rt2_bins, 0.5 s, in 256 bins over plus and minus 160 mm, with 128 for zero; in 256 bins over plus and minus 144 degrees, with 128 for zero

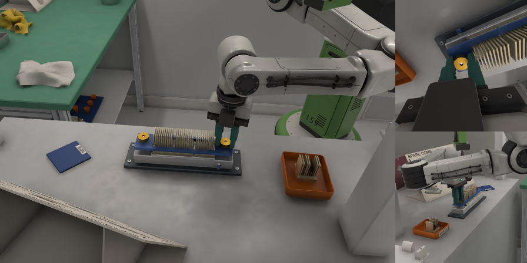R 652 197 81, 0 0 -100, 69 -73 0, 25. Base. Camera 1036 653 608, -42 -64 -65, -85 52 4

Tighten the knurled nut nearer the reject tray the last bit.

0 128 128 128 128 128 90 255 128 128 128
